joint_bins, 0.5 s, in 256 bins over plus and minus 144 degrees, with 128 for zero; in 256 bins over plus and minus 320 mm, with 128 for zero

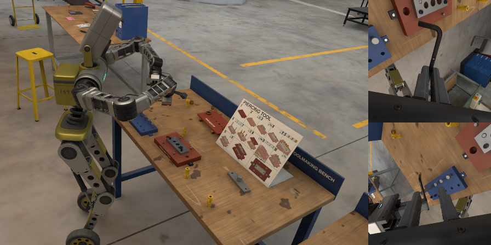R joints 108 49 -99 106 -51 57 49, 431 -67 269, 1 68 -74, -1 -74 -68, 30. L joints 104 44 -98 118 -62 48 62, 371 9 234, -3 -67 -74, -3 -74 67, 6. Torso joints 416. Base. Camera 322 -1542 1032, 13 85 -51, 99 -9 10

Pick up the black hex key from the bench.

124 122 127 127 125 121 130 69 127 128 127 129 126 125 130 0 128 128 128 128
